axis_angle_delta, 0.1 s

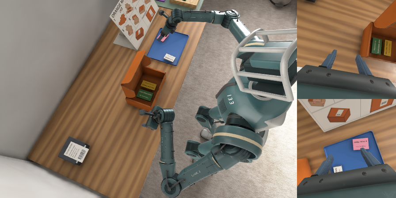R 576 -385 126, 41 -5 -91, -12 -99 0, 85. L 454 188 137, 50 -1 -86, -1 -100 0, 60. Base. Camera 266 474 1171, 20 -35 -91, -93 -37 -6

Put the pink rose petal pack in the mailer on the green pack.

right position: 1.7 -5.1 -1.3; rotation: -0.04 -0.09 -1.00 5.3
left position: 0.0 0.0 0.0
base: 0.0 0.0 0.0
